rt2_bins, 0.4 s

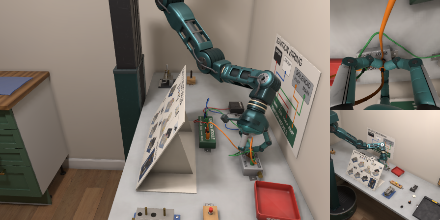R 380 -472 900, 2 -3 -100, 64 77 -2, 9, tips 0 -15 137, 6 4 134, -14 8 137. Base. Camera 161 -1221 1490, -8 86 -50, 100 8 -3

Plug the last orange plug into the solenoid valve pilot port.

0 128 128 143 128 128 128 255 128 128 128 128 128 128 127 128 129 128 128 128
